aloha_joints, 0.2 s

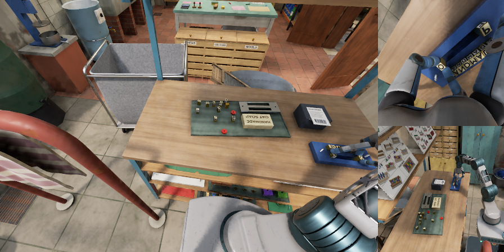R joints 77 -29 38 73 -1 69 -47, 417 -509 53, 1 0 -100, 100 0 1, 16, tips 0 -17 158, 127 0 136, 0 17 158, -128 0 134. Torso joints 546. Base. Camera 14 174 651, 60 9 -79, 15 -99 0
[1.337, -0.502, 0.660, 1.276, -0.021, 1.199, -0.819, 0.10, 0.000, -0.017, 0.158, 0.127, 0.000, 0.136, 0.000, 0.017, 0.158, -0.128, 0.000, 0.134, 0.546, 0.000, 0.000, 0.000]

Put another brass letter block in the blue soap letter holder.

[1.330, -0.492, 0.645, 1.258, -0.023, 1.231, -0.820, 0.11, 0.000, -0.019, 0.157, 0.126, 0.000, 0.136, 0.000, 0.019, 0.158, -0.128, 0.000, 0.135, 0.546, 0.000, 0.000, 0.000]
